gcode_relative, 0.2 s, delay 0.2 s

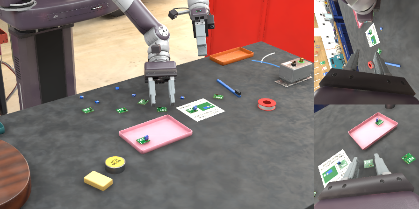R 627 -20 890, 65 -43 -63, -56 -83 -1, 46. L 581 179 998, 66 -51 -55, -32 47 -82, 44. Camera 1608 -882 1585, -67 57 -48, 64 77 2

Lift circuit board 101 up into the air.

T1 G91 G1 X0.3 Y-1.7 Z-5.6
